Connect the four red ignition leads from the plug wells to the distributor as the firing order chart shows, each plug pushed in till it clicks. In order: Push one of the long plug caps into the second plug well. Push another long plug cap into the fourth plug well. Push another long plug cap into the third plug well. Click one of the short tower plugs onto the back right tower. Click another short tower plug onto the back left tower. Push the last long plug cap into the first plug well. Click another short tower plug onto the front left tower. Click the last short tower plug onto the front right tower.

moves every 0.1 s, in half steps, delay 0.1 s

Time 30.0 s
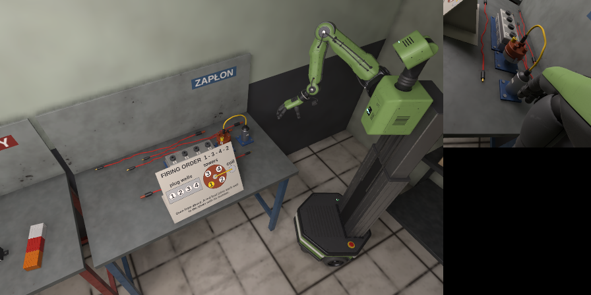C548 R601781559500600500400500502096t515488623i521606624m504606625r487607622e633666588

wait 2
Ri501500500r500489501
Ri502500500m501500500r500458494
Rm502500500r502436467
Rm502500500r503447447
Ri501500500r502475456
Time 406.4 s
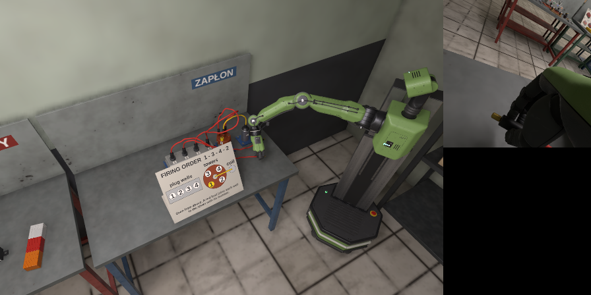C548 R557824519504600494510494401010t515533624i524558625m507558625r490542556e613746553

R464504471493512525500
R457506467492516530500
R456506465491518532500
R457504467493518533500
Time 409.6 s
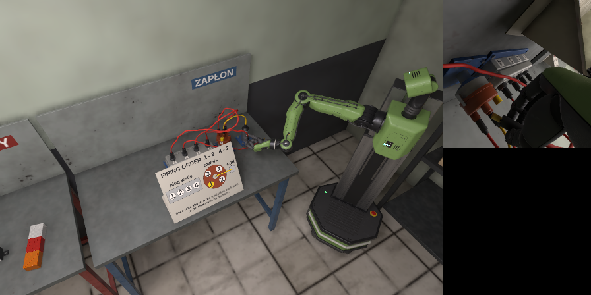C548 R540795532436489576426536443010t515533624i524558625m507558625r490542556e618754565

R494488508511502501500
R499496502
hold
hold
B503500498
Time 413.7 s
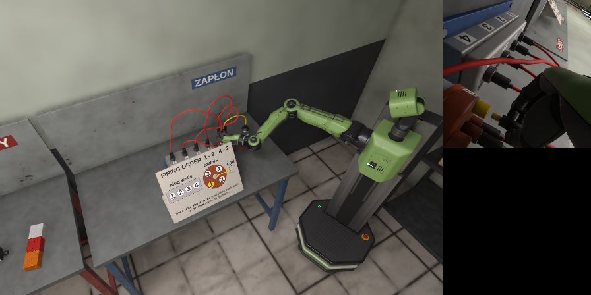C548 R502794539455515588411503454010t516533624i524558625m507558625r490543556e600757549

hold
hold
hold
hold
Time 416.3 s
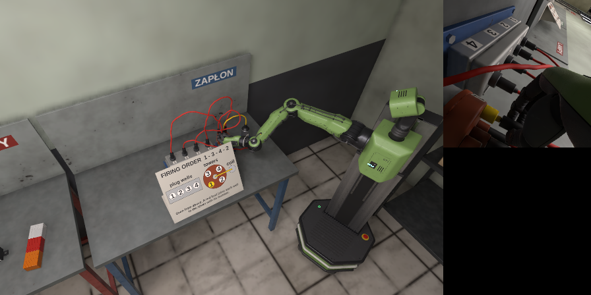C548 R502798539453516587412504452010t514533624i523558625m507558625r490543556e599756548

hold
hold
Rt503518494m499490496
R501506502t505529487i498485493m498485492
R499508503t506536482i497482492m498481490
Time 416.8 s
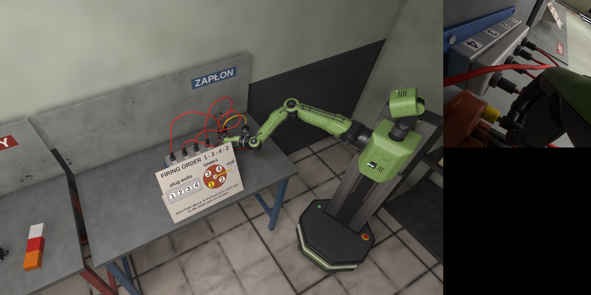C548 R502798539453516587412504452010t514533624i523558625m507558625r490543556e599756548

R499510503
R501512502499500498500t506536482i496481492e499498498
R501512502
R499514503499498498500t507536482
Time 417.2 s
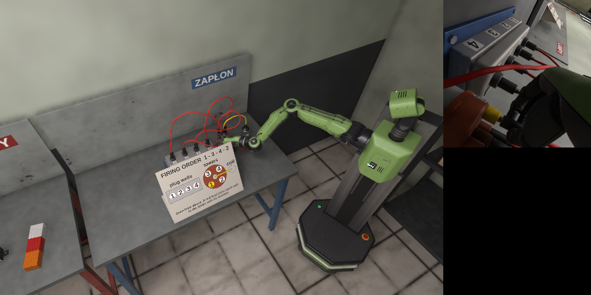C548 R502798539453516587413504452008t514534624i525558625m506558625r490543556e599755548

R499516503499498498500
R501518502
R502520504
R502522504
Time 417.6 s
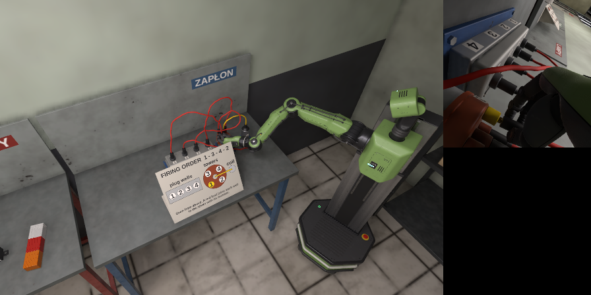C548 R502799539452516586413503451008t513534624i527557625m506558625r490543556e599753547

R500524504498498496500t507537481i493483492
R499524503
R499524503500498496500
R500524504
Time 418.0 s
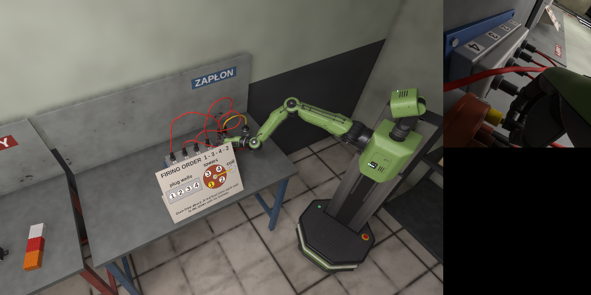C548 R502800539451516586414503450008t510535623i523558625m506558626r490543556e598753547

R500524504
R498524505498498496500
R498526505497498495500
R499528503
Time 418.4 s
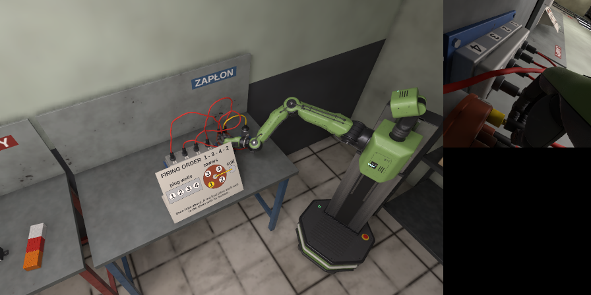C548 R502800539450516585414503449008t508535623i522558625m506558626r490543556e598752546

R500530504
R500530504
R498532505499498494500
R497532504499496494500
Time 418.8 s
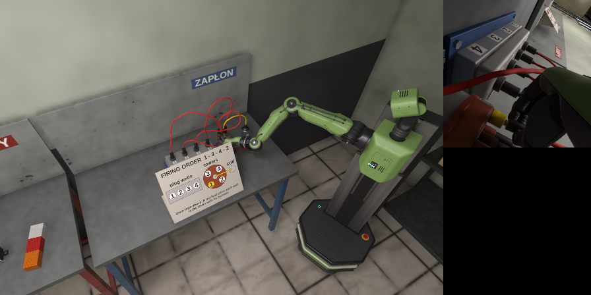C548 R503801539450516585414503449008t506535623i522558625m506558626r490543556e598752546

R499532503
R502532504
hold
hold
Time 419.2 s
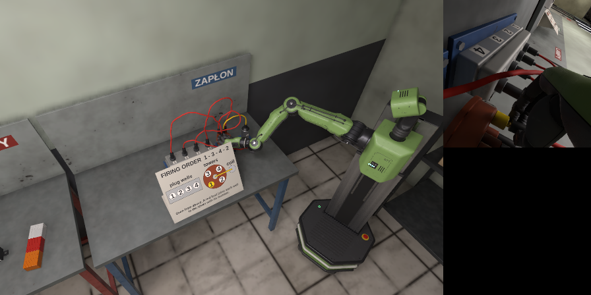C548 R502802539449516585415504448008t504535623i522557625m506558626r490543556e597751545

R501520502t513533486i499484493m499482490
R500514500501500497500t506516495i500492497m500492496
R499512498t500499500i500501500m499500500
R499508498499500498500m499500500
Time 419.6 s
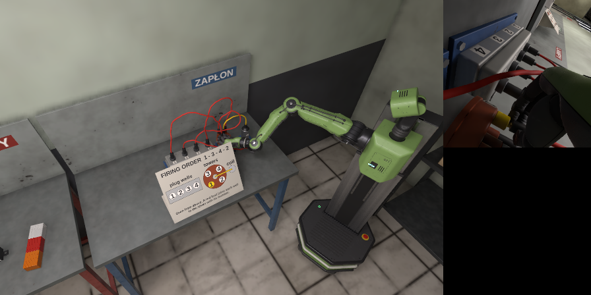C548 R502802539449516585414503448009t504534623i522557625m507558626r490543556e597751545

R501506497499500498500t500500499i499502500m499502500
Rt501500500i499502500m500503500
Rt503497500i500506500m500507500r500500501
Rt508494501i501510501m500508500r500498505
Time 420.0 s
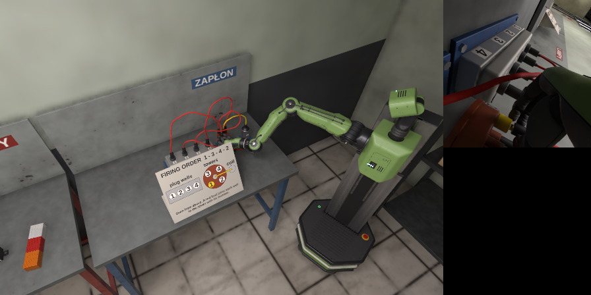C548 R502803539450517585415504448015t503530623i521560625m506560626r490543556e597751546

Rt511495501i502507500r500497506
Rt509497501i502502500m501503499r500498507
Rt505500500i501499500r500499505
Rr500500504
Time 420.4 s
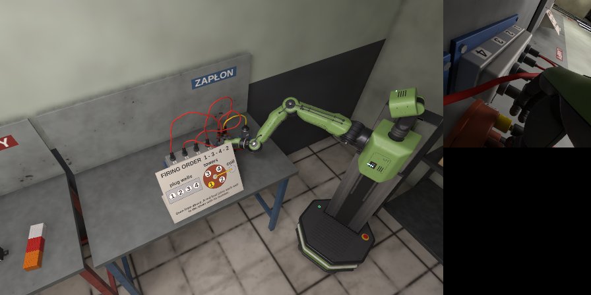C548 R502803538449517585415504448027t514525624i523568625m506567625r490540563e597751546

R500494500501502502500t500501500
R500490500502502504500
R500486500505502504500
R502482499505504506500t500501500
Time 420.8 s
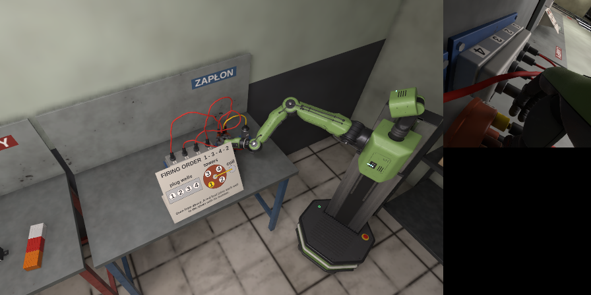C548 R502802538450516585414503449026t515526624i523567625m507567625r490540566e597750545

R501482497504504507500
R501484497503502505500
R501488497502502504500
R502490499502502504500
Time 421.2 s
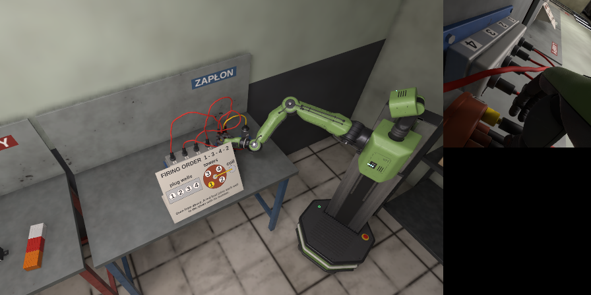C548 R502798538451511587413501451026t515526624i523567625m507567625r490540566e596748543

hold
hold
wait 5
R501498502
R500498504500502500500t500503500i500496500m500496500
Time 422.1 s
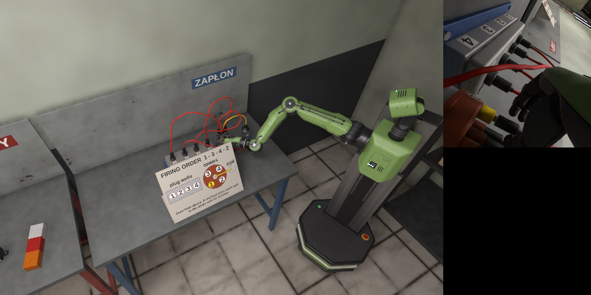C548 R502797538452509587412500452026t515526624i523567625m507567625r490540566e596747543

Rt500504500i500495500m500495500
R501498502
Rt500504500i500495500m500495500
Ri500495500m500495500
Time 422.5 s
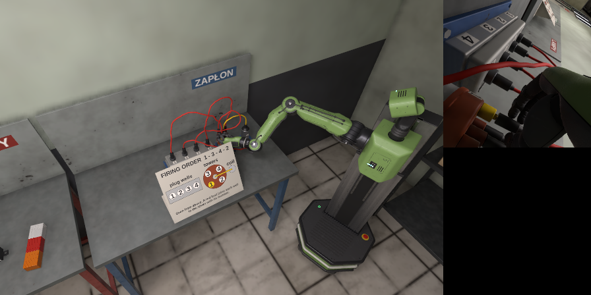C548 R502796539453509588412500452017t515530624i523562625m507563625r490540566e596748544

Rt500503500i500495500m500495500
Rt500504500i500499500m500495500
Rt500499500m500495500
Rt500501500i500497500m500499500
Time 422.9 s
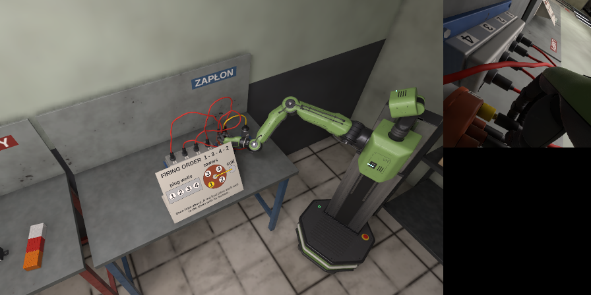C548 R503796539453509588412500452012t515532625i524560626m507557626r490540566e596748544

Rt501508498i499494498m499497498r500500499
Rt502516495i499491497m499495497r500500497
Rt502515495i499493497
Ri499492498m500495498r500500497
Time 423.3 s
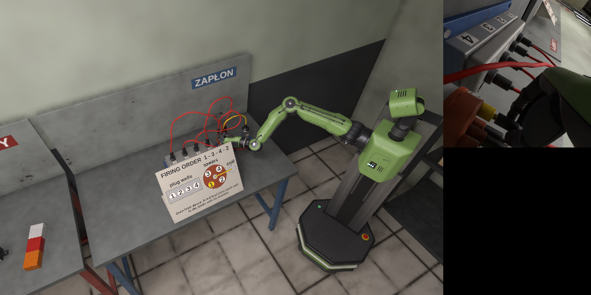C548 R503796539453509588412500452009t515533624i524558626m506556625r490540564e596748544

Rt501513496r500500497
hold
Rr500500497
hold
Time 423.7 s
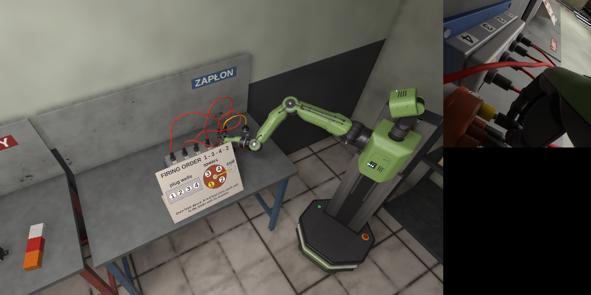C548 R503796539453509588412500452009t515533624i524558626m506556625r490540560e596748543

Rt501514496i498491497r500501497
hold
Rt502518494i498489496m499493496r500501498
R500502500t503527489i497485494m499488494r500501499
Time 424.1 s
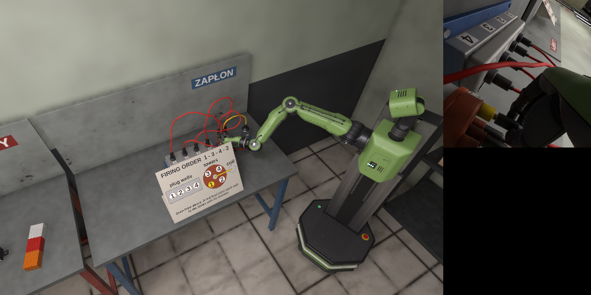C548 R503796539453509588412500452009t515533624i524558626m506556625r490541557e596748543

R499504503t504531486i497482492m499486493r500501499
R501506502t505534484i496481492m499484492r500501499
R501508502t505537482i496479491m498483491
R499510503t505537481
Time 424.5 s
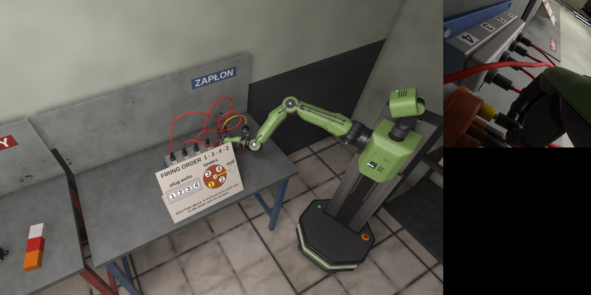C548 R503797539452509587412500452007t514534624i521558626m507555625r490543556e595747543

R499512503499498498500i498478490m498482490
R498516501t506538481
R500518500
R501518502
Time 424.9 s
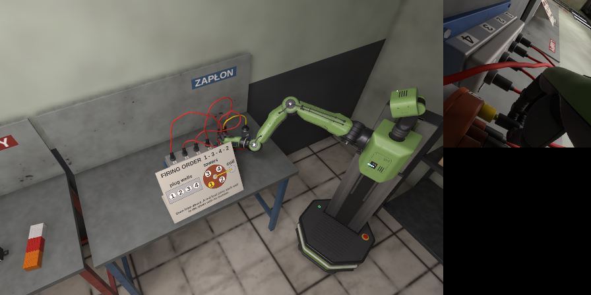C548 R502797539452509587413499451007t514534624i522557626m507556625r490543556e595746542

R502520504
R500520504
R499522503500498496500
R501524502
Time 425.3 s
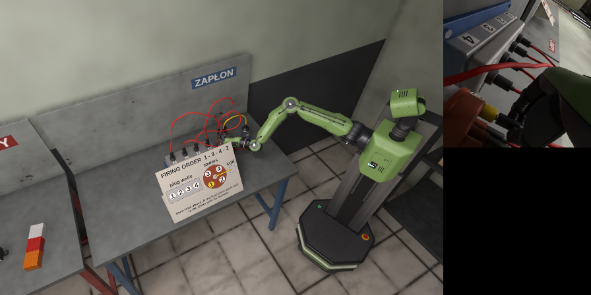C548 R502797539451509587413499451007t514534624i522557626m507556625r490543556e595746542

R500520500
R501520502
R502522504
R499524503498498496500
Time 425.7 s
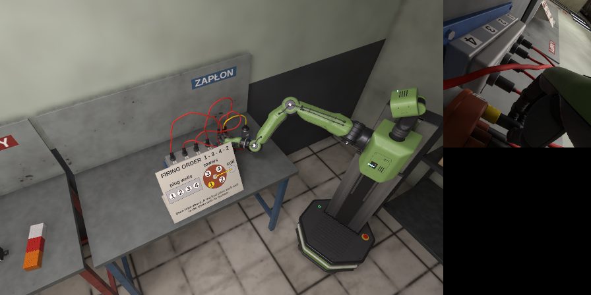C548 R502798539451508587413500451007t513534624i522557626m507556625r490543556e594746541

R499526503
R501528502
R503530501
R502532504
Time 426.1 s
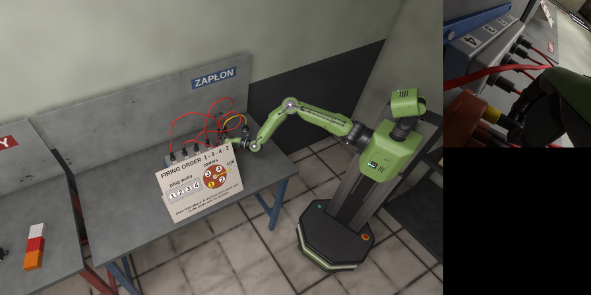C548 R502798539450508587413499450007t513534624i522557626m507556625r490543556e594745540

R500534504
R499536503498496492500
R500538500
hold
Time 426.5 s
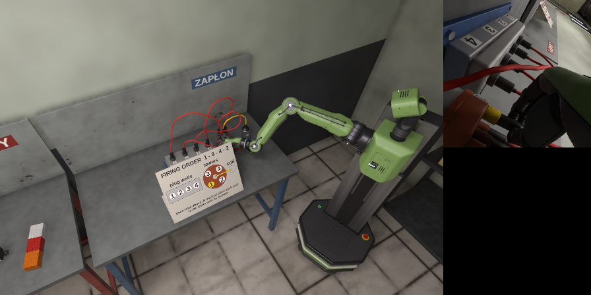C548 R502798539450508586414499450007t512534624i522557626m507556625r490543556e593745539

R489510501499500498500
hold
hold
hold
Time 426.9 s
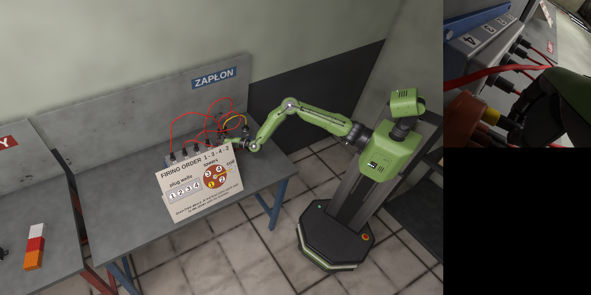C548 R501798539450507586413499450007t512533624i522555625m507555625r490543556e593745539

hold
hold
Rt507539481i497480491m498482490
R500508500499500498500t506535484i498483492m498485491r500500501
R502506499t505521493i499492497m499493496r500499504
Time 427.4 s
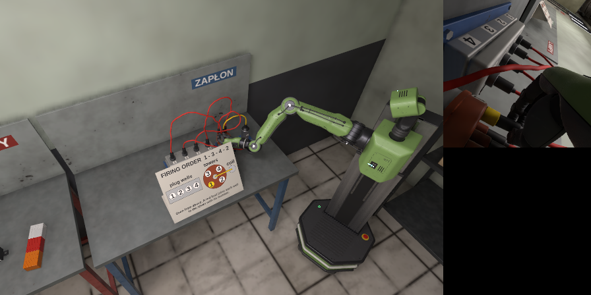C548 R502798539450508586413499450007t512533624i524555625m505555625r490543556e594745539

R502504499500500500500t503498500i500509500m501510500r500500507
Rt503492500i499512500m502514500r500498509
Rt504491500i500514499m502514500
Rt503491500i500508500m501508501
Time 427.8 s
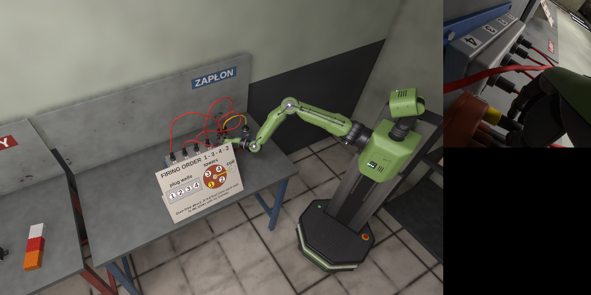C548 R502799539451508587413499451020t514529624i524564625m506565625r490541564e594745540

R500500500t501497500i500503500m500502500
R502498499i500499500m500499500
R508496489t499502500
R517496476
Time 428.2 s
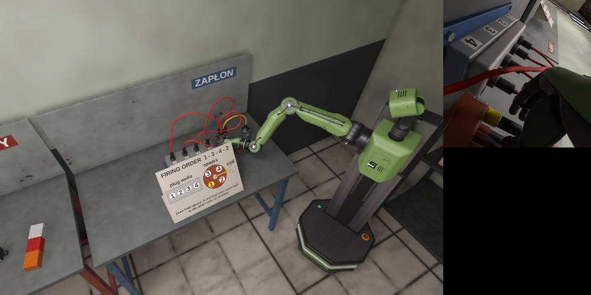C548 R502799538450508586413499450029t516524624i524569625m506569625r490540566e594745540

R530492462
R546490454498502501500
R569494467496510500500
R583498482492518502500
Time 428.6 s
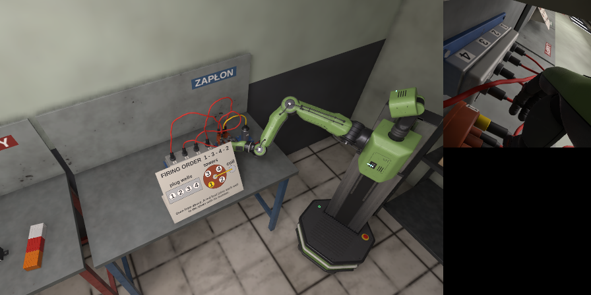C548 R510797530451509587413498451028t515525624i524568625m507569625r490540566e594745541

R581486474489518501500
R572468456487512500500
R558450443487504500500
R545438439487498500500
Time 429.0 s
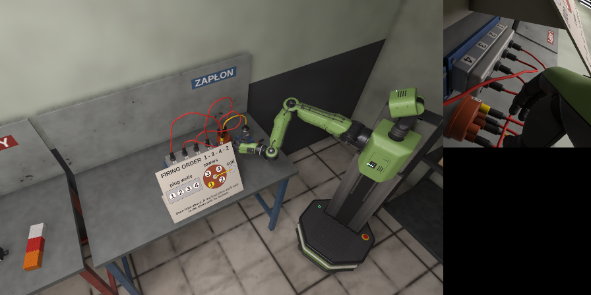C548 R527793522460517590408494461028t515525624i524568625m507569625r490540566e599754548

R532432441484494499500
R523428443482492500500
R511426447482490500500
R501426450482488500500
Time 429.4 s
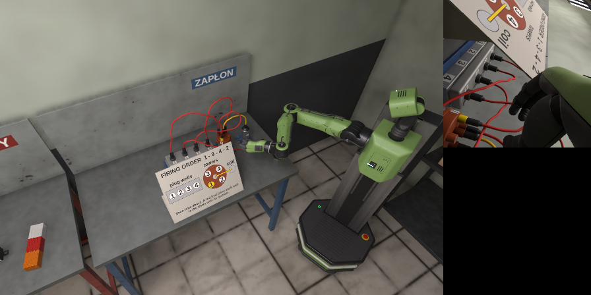C548 R533778509456529585410489457028t515525624i524568625m507569625r490540566e600765548

R490424454482488500500
R478422457481488503500
R475424464484488504500
R476430470488488504500
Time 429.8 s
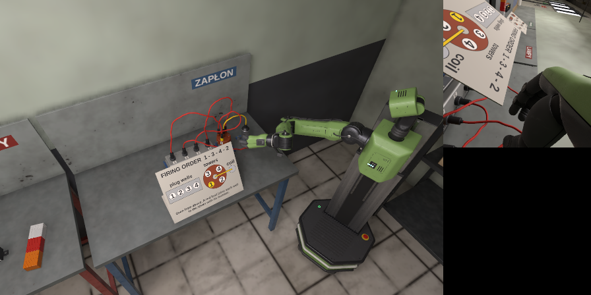C548 R529760497448542574415481451028t515525624i524568625m507569625r490540566e595779533

R479442477491490505500
R485458483493492504500
R491478491
hold
